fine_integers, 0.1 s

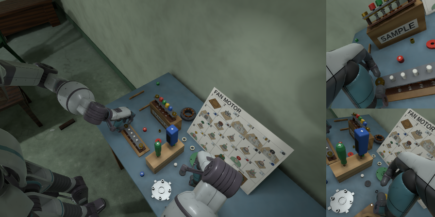R 534 -360 200, -30 7 -95, 77 61 -20, 8, tips 24 38 133, 26 78 136, 9 54 92. L 446 92 48, 0 0 -100, -95 -32 0, 11, tips 24 -36 134, 26 -80 135, 9 -54 93. Base. Camera 286 -554 999, 32 53 -79, 84 -55 -2
53400,-35960,20048,-12638,-25350,1023,761,2396,3823,13301,2624,7849,13559,890,5400,9224,44599,9240,4784,25527,-18286,94,1087,2368,-3592,13355,2589,-8036,13526,890,-5402,9291,0,0,0

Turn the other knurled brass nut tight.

53402,-35958,20068,-12638,-25350,1019,765,2402,3763,13298,2657,7837,13556,891,5416,9168,44498,9254,4784,27698,-14955,12,1086,2395,-3560,13348,2554,-8047,13525,890,-5402,9302,-1,-13,-4
